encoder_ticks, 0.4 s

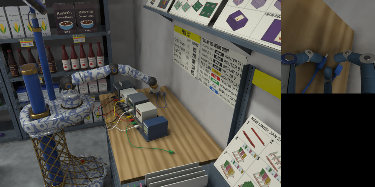R joints 5 74 -12 48 68 50 -35, 803 15 877, 49 50 -71, 87 -35 36, 28, tips 0 -22 133, 19 11 133, -19 11 133. Torso joints 567. Base. Camera -93 -1525 1790, 38 80 -46, 90 -44 -2
2108,2886,1908,2590,2822,2612,1651,28,0,-22,133,19,11,133,-19,11,133,567,0,0,2048

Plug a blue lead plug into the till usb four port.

2117,2915,1914,2559,2820,2621,1641,29,0,-23,133,20,11,133,-19,11,133,567,0,0,2048
